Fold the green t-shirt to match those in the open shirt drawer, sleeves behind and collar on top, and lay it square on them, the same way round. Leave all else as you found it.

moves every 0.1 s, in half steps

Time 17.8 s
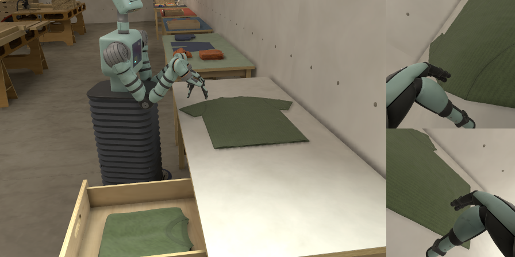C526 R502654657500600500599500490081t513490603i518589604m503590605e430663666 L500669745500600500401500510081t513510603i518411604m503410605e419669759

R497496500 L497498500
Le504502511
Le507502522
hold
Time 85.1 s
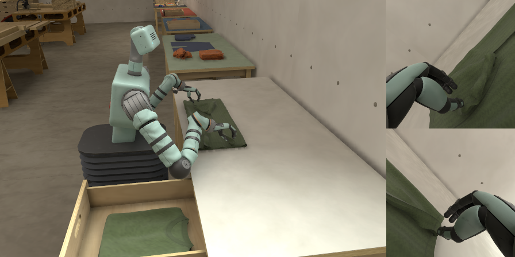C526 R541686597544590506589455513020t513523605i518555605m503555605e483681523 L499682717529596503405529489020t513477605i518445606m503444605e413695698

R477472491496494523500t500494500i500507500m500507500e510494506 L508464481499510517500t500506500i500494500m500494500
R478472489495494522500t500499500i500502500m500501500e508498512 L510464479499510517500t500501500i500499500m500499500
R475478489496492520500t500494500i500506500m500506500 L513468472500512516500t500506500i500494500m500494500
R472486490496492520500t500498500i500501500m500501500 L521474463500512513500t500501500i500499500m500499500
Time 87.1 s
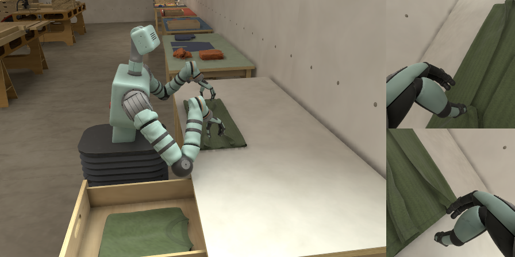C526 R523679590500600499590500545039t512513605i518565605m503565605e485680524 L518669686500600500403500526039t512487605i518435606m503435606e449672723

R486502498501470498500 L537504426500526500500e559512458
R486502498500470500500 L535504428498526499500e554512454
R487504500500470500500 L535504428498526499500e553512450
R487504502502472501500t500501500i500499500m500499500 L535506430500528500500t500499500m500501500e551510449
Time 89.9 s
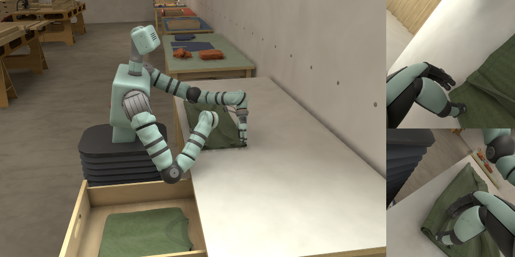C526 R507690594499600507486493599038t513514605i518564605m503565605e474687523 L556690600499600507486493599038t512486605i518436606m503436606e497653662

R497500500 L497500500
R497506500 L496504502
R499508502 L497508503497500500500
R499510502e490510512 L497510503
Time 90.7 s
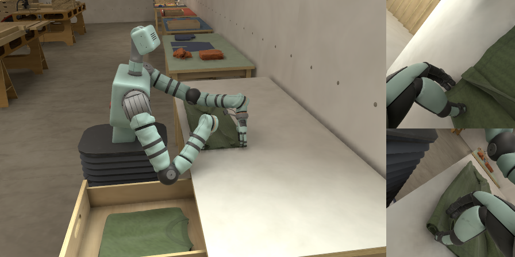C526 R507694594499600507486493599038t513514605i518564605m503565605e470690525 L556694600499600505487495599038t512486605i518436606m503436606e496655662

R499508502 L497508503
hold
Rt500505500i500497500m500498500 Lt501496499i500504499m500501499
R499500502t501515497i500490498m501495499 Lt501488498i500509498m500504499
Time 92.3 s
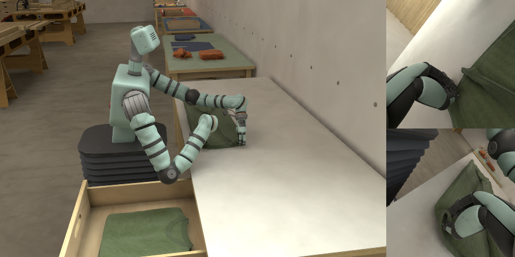C526 R507696596499600505486495599002t514536601i518550604m503551604e471690526 L556696603500600504486496599000t514463601i517452604m503452603e495657664

R499502504t503525486i498478490m501489496 L498502506t502480490i499518492m501507498
R499502504i499478489 L498502506498500499500t502479488i499519491m501507497
R499502504497502500500t504526485i499477488m501488495 L499502507t503475485i499522489m500508496
R498502506i498476488 L498502509t504474484i498523488m500508496
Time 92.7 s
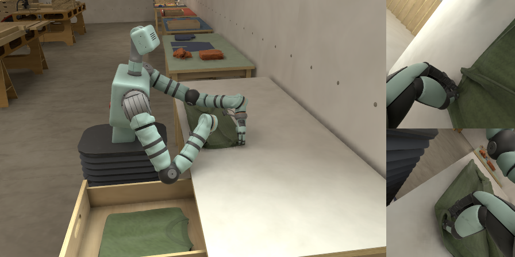C526 R507696596500600504487496599001t514536601i517550605m504550604e471690527 L556696603500600503486497599000t514462601i518453605m504455603e495658665

Ri499476488 Lt504474484
Li498524487m501509496
Lt504473484
Li498524487
hold
Lt505474483m500510495
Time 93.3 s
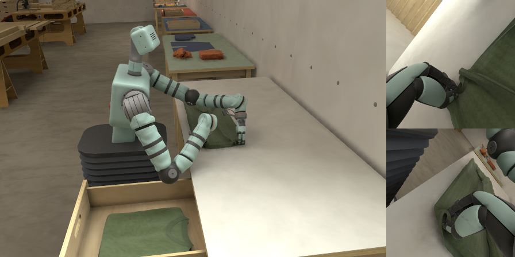C526 R507696597500600504487496599001t514536601i518550605m504550604e471690527 L556696604500600503486497599000t513461601i518454605m504455604e495658665

R499504502
Li498524487
Lt505473483
hold
R497500503 L499500504
R498494506497500500500 L499494504497500500500m502510495
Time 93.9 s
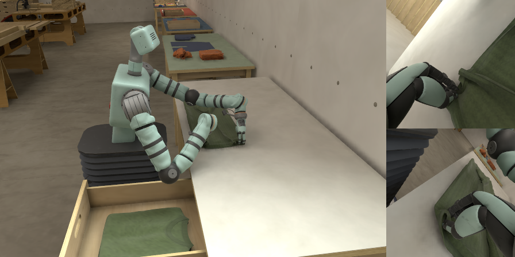C526 R507696597500600504487496599001t514536601i518550605m504550604e471690527 L556696604500600503486497599000t512461601i518454605m502456604e495658665

R498490506494500500500t503527484m500488495 L500490506
R498486506494500500500 L499484507497500500500
R495484506496500499500m501487494e516494506 L496480505i498525487
R495480506i498476488e513494509 L495480506498500499500
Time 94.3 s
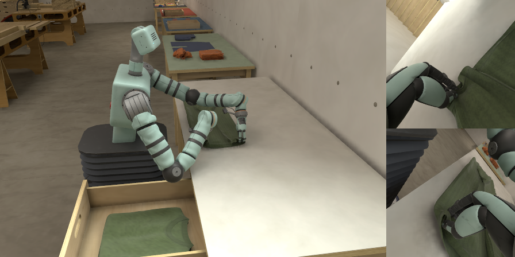C526 R507693598500600500487500599001t514536602i518550605m503550605e475688527 L556693605500600501486499599000t512461601i518455605m502456604e495658667

R496478507 L496480507i498525486
R496480507 L496478507t505472482m502510494
R497478510 L497476510
R496470515 L496472515
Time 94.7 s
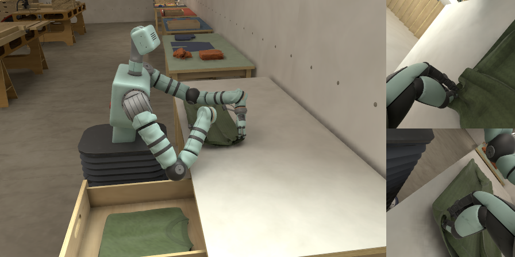C526 R506689600500600500487500599001t515536602i519550605m505550605e479686527 L556689606500600500486500599000t512461602i518455605m501457604e495657669

R497466516 L494466516m503510495
R497466516 L494466516
R493464520 L494464519
R494458526e537480521 L494458526
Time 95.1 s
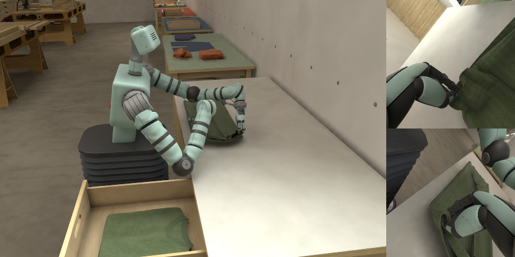C526 R506682603500600500487500599001t515536602i519550605m505550605e486681529 L555682610500600501487500599000t512461602i518455605m501457604e496655673

R494454532 L494454532
R493454533 L493452533
R493454536 L493454536
R492456540 L492458540
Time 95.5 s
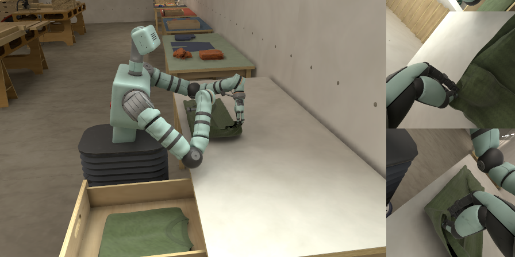C526 R505673609500600500487500599001t515536602i519550605m505550605e496674534 L554673616500600500486500599000t512461602i518455605m501457604e497652679

R492458543e532474543 L491458545
R492460543 L491458545
R492468535 L492466535
R494484516
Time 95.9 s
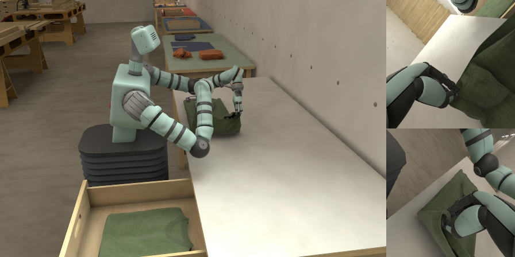C526 R504664619500600499487501599001t515536602i519550605m505550605e503667542 L553664626501600500486500599000t512461602i518455605m501457604e497648687

hold
hold
R498496499 L498496499
hold
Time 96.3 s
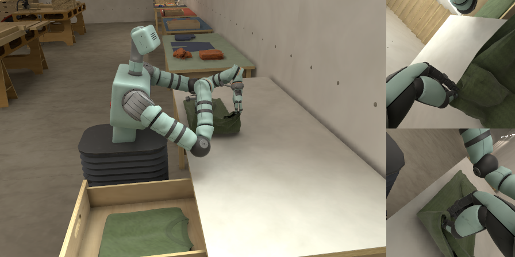C526 R504664620500600500487500599001t515536602i519550605m505550605e504667543 L553664626500600500487500599000t512461602i518455605m501457604e497648687

hold
L497498500
hold
R498498499
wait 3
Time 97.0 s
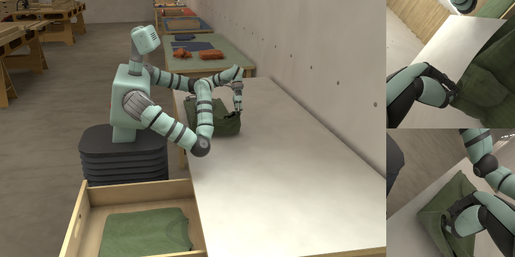C526 R504664620500600500487500599001t515536602i519550605m505550605e503667543 L553664626500600500487500599000t512461602i518455605m501457604e497648687

R496486517 L496486517
R493476533 L493476533
R492472540 L491472542
R492474540e513484543 L492472540
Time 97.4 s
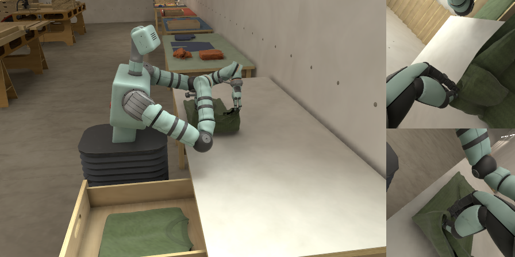C526 R503660626500600500487500599001t515536602i519550605m505550605e507663548 L552660632500600500486500599000t512461602i518455605m501457604e496646691

R490478539 L493478539
R492484538 L492484538
R493486536 L492484538
R492486535 L493486536
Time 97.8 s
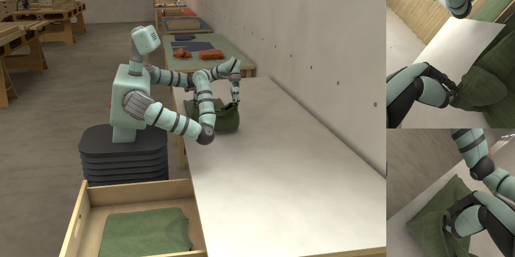C526 R502657634500600499487501599001t515536602i519550605m505550605e509659557 L551656641500600500486500599000t512461602i518455605m501457604e494645698

R495490522 L495492522
hold
hold
hold
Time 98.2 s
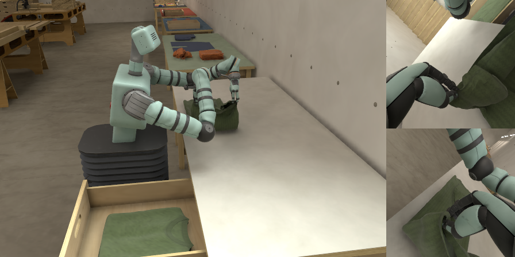C526 R501656637500600500487500599001t515536602i519550605m505550605e509658559 L551656644500600500487500599000t512461602i518455605m501457604e494644699

L497496497
hold
R497496497
R497496497
hold
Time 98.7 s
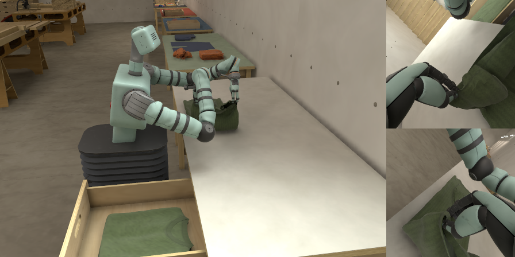C526 R501656637500600500487500599001t515536602i519550605m505550605e509658559 L551656644500600500487500599000t512461602i518455605m501457604e494644699

hold
hold
B500502500
B500510500
B500521500
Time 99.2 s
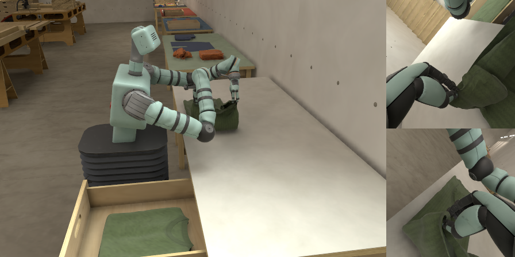C526 R501656638500600500487500599001t515536602i519550605m505550605e509658561 L551656645500600501487499599000t512461602i518455605m501457604e493644701

B500532500
B500541500
B499550500
B499557500
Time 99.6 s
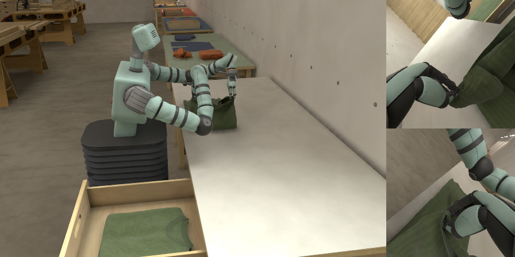C526 R499656656500600500487500599001t515536602i519550605m505550605e507658579 L548656663500600500486500599000t512461602i518455605m501457604e491644719

B500561500
B500563501
B499565501
B499565500
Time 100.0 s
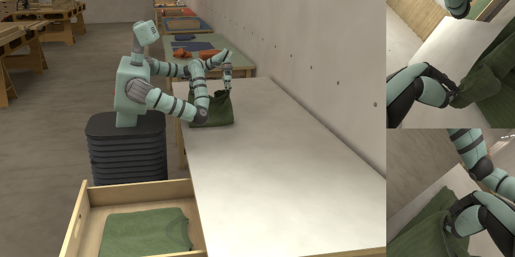C526 R495656684500600500487500599001t515536602i519550605m505550605e503658606 L544656691500600500486500599000t512461602i518455605m501457604e487644746

B500562500
B500557500
B500550500
B500542500
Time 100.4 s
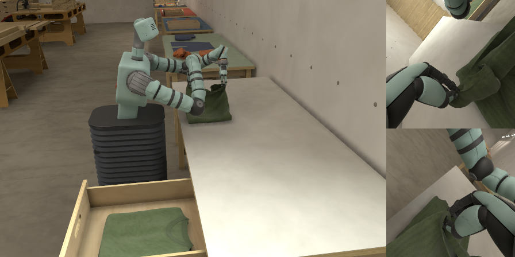C526 R492656708500600499487501599001t515536602i519550605m505550605e500658631 L541656715500600500486500599000t512461602i518455605m501457604e484644771

B500533501
B500523501
B500512500
hold
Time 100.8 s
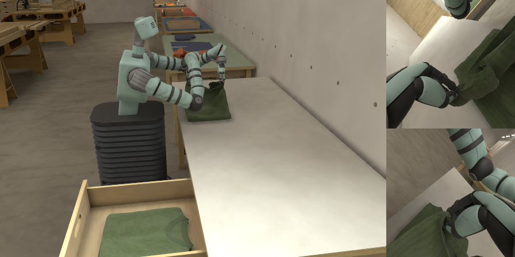C526 R490656721500600499486501599001t515536602i519550605m505550605e498658642 L539656728500600500486500599000t512461602i518455605m501457604e483644782

hold
hold
hold
hold
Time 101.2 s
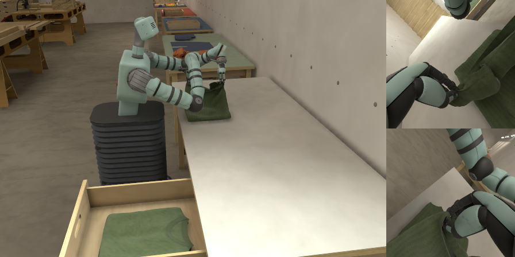C526 R490656720500600500487500599001t515536602i519550605m505550605e498658642 L540656727500600500486500599000t512461602i518455605m501457604e482644782

hold
hold
hold
hold
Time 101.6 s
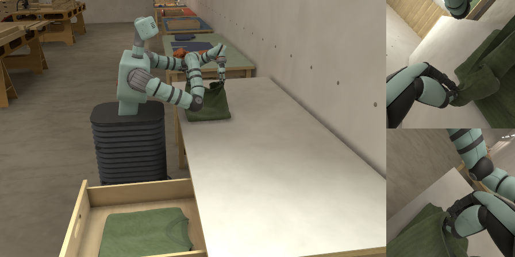C526 R490656720500600500486500599001t515536602i519550605m505550605e498658642 L539656727500600500486500599000t512461602i518455605m501457604e482644782

hold
hold
R495504512496500499500 L495504512496500499500
R492510522490500499500 L493510523490500499500
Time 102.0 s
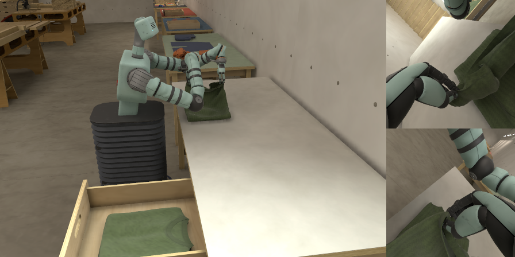C526 R490657722500600497486503599001t515536602i519550605m505550605e498658643 L539657729500600498486502599000t512461602i518455605m501457604e482645783

R492510528488500498500t503528483i498476487 L491512529488500498500
R492510528488500498500 L491512529488500498500
R491512526488500498500 L492510528486500498500
R492512525490500497500 L492512525487500500500
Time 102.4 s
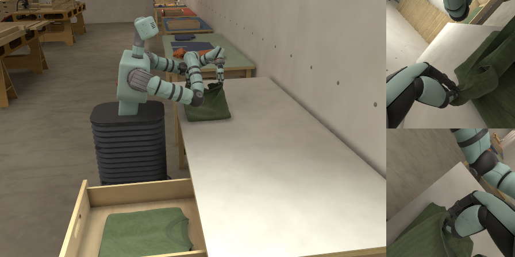C526 R489660727501599489486511598001t514536602i517550605m505550605e499654649 L538660734502599489486511598000t512461602i518455605m501457604e477650788

R492514525490500497500e506474521 L492516525488500498500
R492518525488500498500e510466516 L494518526488500498500
R495520525488500498500e509468518 L494520526488500498500
R495518525488500498500e506468521 L494520526488500498500
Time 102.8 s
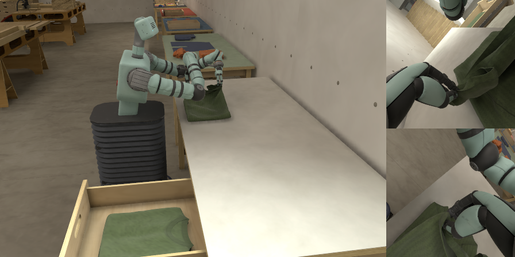C526 R487665733503598478486522597001t514536602i517550605m505549605e501647654 L537665741503598479487522597000t512461602i518455605m501457604e472656791

R494518526490500499500e503470524 L494518526488500498500
R494518526491500498500 L495518525488500498500t505472482
R493520523490500497500i499476488 L495522522488500498500
R496522520488500498500 L495522522488500498500
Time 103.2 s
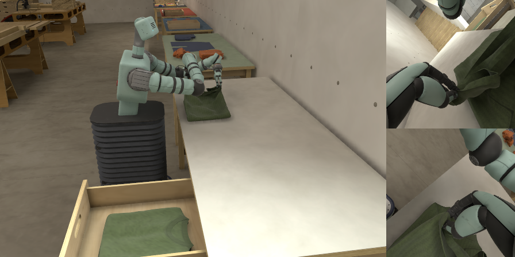C526 R487669739504596471487529595001t514535602i517550605m505549605e500642661 L536669746504596471487530595000t512461602i518455605m501457604e468661793

R496522520488500498500 L495522522490500499500
R493522520488500498500 L494522519490500499500
R493522520488500498500m499487494 L494524519488500498500
R493524520490500497500t503530482i498476487 L495522522487500497500
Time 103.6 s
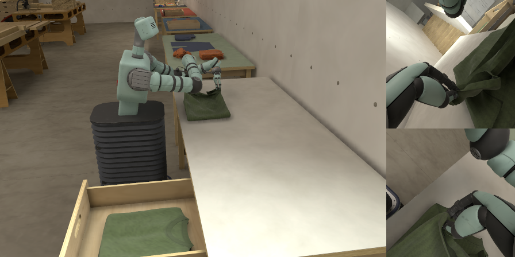C526 R486676744505592461487539591001t514535602i518549605m503548605e497641668 L535676751505592461487539591000t512461602i518455605m501457604e464665793

R495526522487500497500 L495526522487500497500
R495530522484500497500m502488494e478490542 L495530522484500497500
R495532522484500497500i498475487e477480543 L495534522483500499500
R496530520484500497500e475478542 L494532519484500497500
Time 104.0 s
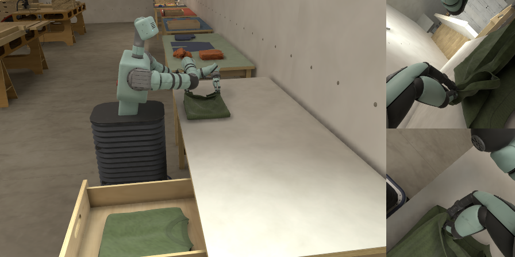C526 R485683749507586450488551585001t514535603i518549605m503548605e493638678 L535683756507586450488551585000t512461602i518456605m501457604e461669793

R495518512e482488527 L495518512
Rt504531481
L498496496500500500500
hold
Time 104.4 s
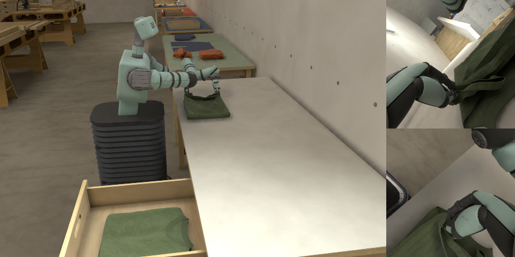C526 R485685750507585448488553584001t514534603i518548605m503548605e491637681 L535685757507585447488553584000t512461602i518456605m501457604e460670792

R500496497
hold
hold
hold
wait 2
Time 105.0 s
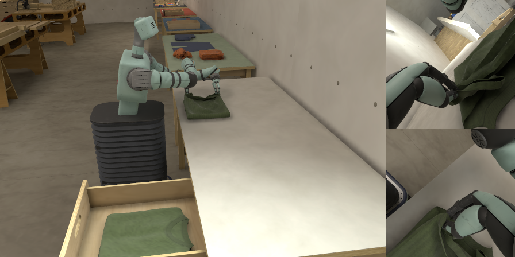C526 R485685750507585448488553584001t514534603i518548605m503548605e491637681 L535685757507585448488553584000t512461602i518456605m501457604e460670792

R498498499 L498498499
R499506502503500500500 L497508503496500499500
R496512505507500501500t504531482e503506497 L495516506493500499500
R496510505510500501500t502524488i499481491m501491496e505500494 L496512507t504480489i498518491m503506497
